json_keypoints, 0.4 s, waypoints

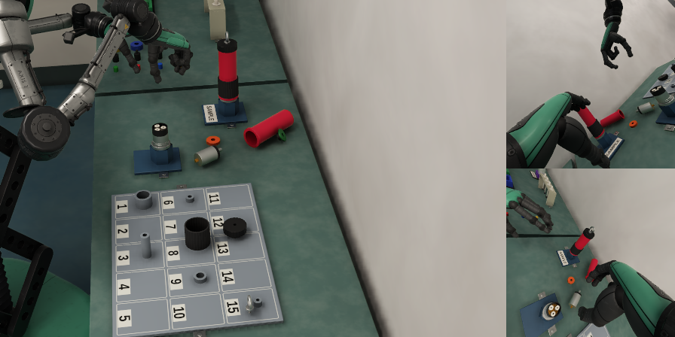R 331 -399 240, -1 0 -100, 98 -21 -1, 48, tips 15 15 125, 24 78 126, 7 78 125, -10 40 66, -21 39 59. L 476 -207 159, 10 -71 -70, -9 70 -71, 96, tips 15 12 123, 21 -106 124, 4 -106 125, -12 -107 122, -28 -104 102. Base. Camera -990 -1535 1184, 68 46 -58, 56 -83 0
{"right": {"points": [331.9, -399.2, 360.3, 298.0, -391.6, 240.5, 364.3, -406.1, 240.1], "thumb": [14.7, 15.3, 124.5], "index": [23.6, 78.2, 125.7], "middle": [6.7, 78.2, 124.9], "ring": [-9.7, 40.1, 65.9], "little": [-21.0, 39.2, 59.2]}, "left": {"points": [464.8, -122.3, 243.3, 471.1, -166.6, 117.8, 481.7, -247.3, 200.4], "thumb": [15.1, 12.0, 123.1], "index": [21.1, -105.7, 124.2], "middle": [4.0, -106.2, 125.3], "ring": [-12.5, -106.9, 121.5], "little": [-28.1, -104.4, 102.2]}, "base": [0.0, 0.0, 0.000]}

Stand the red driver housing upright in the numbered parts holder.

{"right": {"points": [335.1, -402.2, 358.0, 299.0, -392.0, 238.1, 371.6, -410.6, 238.0], "thumb": [14.7, 10.3, 124.5], "index": [23.6, 83.2, 125.8], "middle": [6.7, 83.2, 125.9], "little": [-21.6, 39.1, 59.2]}, "left": {"points": [464.1, -122.3, 243.6, 471.0, -166.6, 118.1, 482.2, -247.2, 200.7]}, "base": [0.0, 0.1, 0.000]}
